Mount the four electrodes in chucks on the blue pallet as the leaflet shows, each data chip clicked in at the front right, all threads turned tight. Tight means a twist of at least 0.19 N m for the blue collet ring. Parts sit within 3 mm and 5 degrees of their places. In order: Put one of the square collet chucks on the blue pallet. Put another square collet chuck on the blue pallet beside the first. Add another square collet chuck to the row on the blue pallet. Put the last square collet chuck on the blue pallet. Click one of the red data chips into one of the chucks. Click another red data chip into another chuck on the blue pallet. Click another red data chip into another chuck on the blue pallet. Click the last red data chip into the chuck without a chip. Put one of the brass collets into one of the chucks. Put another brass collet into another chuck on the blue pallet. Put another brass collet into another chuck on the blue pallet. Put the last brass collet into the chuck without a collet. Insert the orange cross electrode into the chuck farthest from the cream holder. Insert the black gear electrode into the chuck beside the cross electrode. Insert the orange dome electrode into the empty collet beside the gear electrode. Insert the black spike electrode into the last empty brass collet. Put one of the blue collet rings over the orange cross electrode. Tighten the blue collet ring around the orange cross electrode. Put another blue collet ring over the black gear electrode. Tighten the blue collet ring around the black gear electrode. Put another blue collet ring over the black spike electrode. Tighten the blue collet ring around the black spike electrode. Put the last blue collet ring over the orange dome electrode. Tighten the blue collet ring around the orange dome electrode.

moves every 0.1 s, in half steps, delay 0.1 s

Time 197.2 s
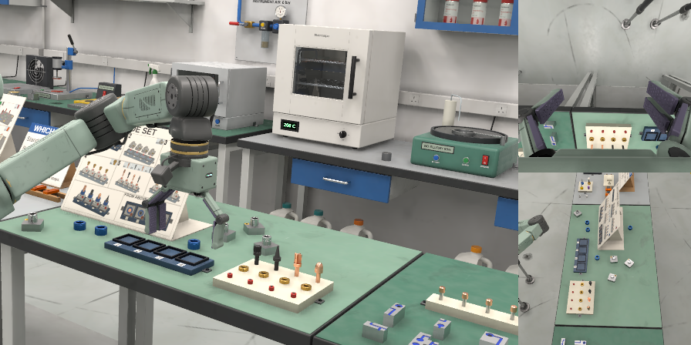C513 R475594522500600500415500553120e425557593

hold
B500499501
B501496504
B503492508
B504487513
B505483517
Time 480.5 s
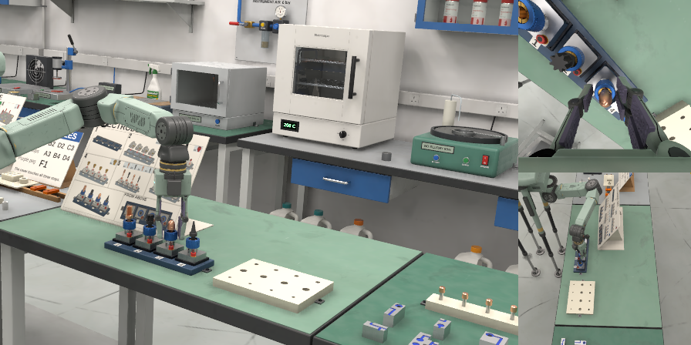C513 R456628637500600500597500523036e393565702

hold
hold
hold
R500500500500504500500
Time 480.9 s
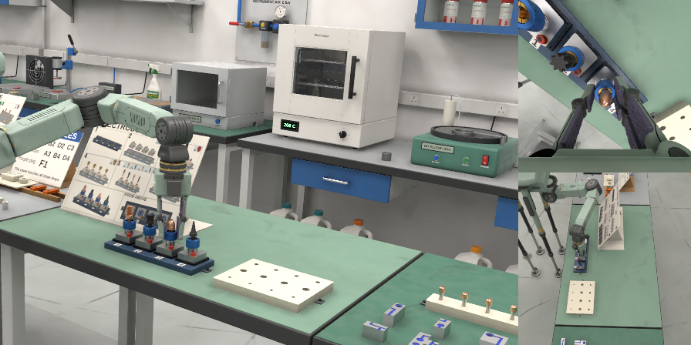C513 R456628637500600500597500523030e393565702

R500500500500538500500
R500500500500582500500e507528507
R500500500500608500500
R500500500500610500500
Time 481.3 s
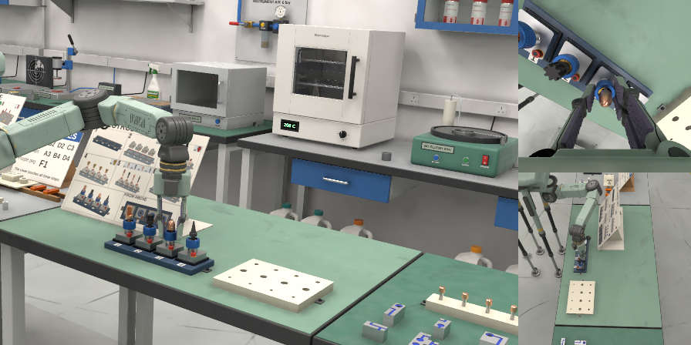C513 R456628637500600500600500493030e394567703

R500500500500610500500
R500500500500612500500
R500500500500612500500
R500500500500614500500
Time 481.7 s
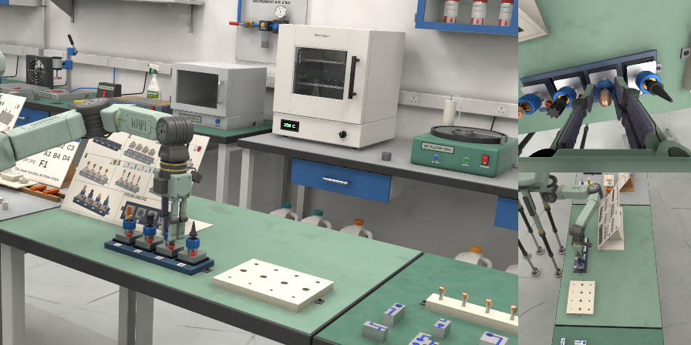C513 R456628637500600500554500416030e396574704

R500500500500612500500
R500500500500614500500
R500500500500614500500e508526499
R500500500500614500500
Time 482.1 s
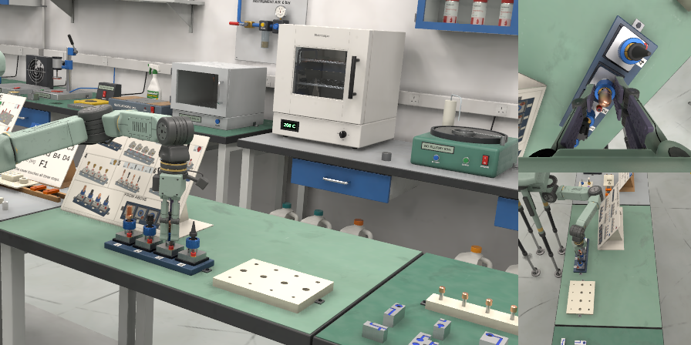C513 R457628637500600500474500403030e397578704

R500500500500612500500
R500500500500614500500
R500500500500612500500
R500500500500614500500
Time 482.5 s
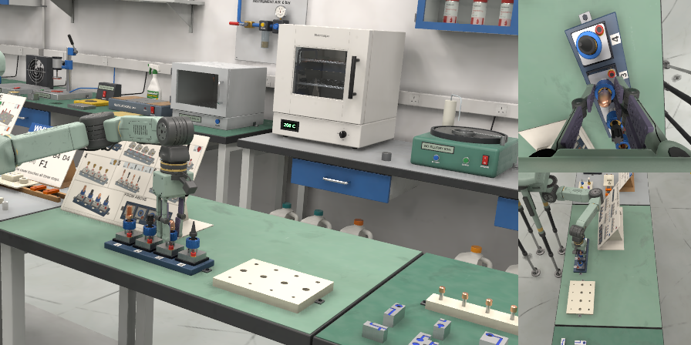C513 R457628637500600500411500453030e398582704

R500500500500614500500e498490500
R500500500500612500500
R500500500500614500500
R500500500500612500500
